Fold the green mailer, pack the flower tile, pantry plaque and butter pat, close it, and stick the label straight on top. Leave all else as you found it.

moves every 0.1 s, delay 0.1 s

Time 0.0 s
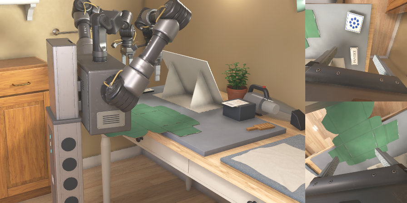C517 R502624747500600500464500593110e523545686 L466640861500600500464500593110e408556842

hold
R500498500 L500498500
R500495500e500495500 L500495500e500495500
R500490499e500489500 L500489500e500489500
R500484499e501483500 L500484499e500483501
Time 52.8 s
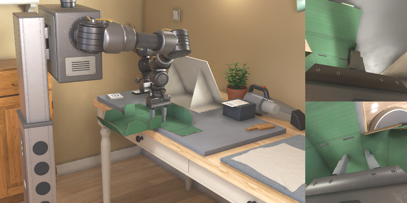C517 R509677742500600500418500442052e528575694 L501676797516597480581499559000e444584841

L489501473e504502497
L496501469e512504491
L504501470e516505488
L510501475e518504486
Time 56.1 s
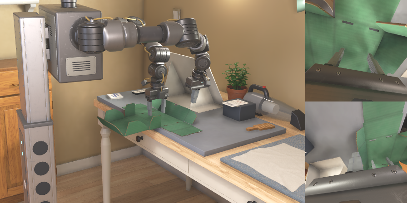C517 R555657751485597521418500442000e532566688 L508677764499600500582500558070e478577807

R499496500500500500500 L500500500
hold
hold
R496504498
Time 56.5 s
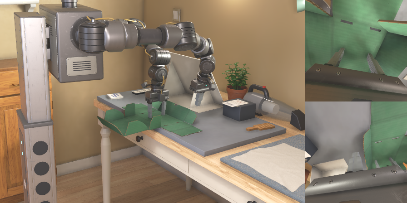C517 R556657751485597521418500442000e532566688 L508677764500600500581500558070e478578807

hold
hold
hold
hold
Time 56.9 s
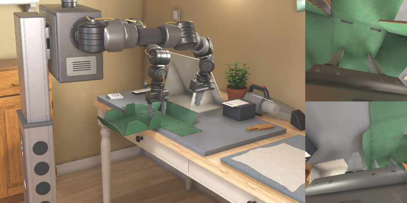C517 R556658751485597521418500442000e532566687 L508677764500600500581500558070e478577807

hold
hold
R500518500 L500502500
R500535499 L499504500
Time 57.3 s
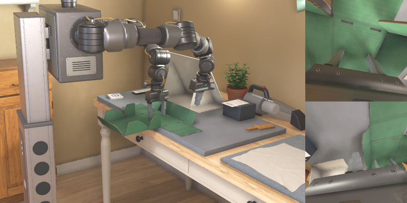C517 R556658751485597521418500442000e532568688 L508677764500600500581500558070e478578807

R499545499 L499505500
R501541500 L499507500
R500527500 L499509500
R499511497 L499510500
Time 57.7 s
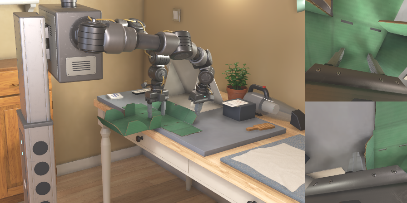C517 R555674750485597521418500442000e527580692 L508677764500600500581500558070e478578807

R491504484 L498511500
R482504469e527490452
R479501466
R479500473
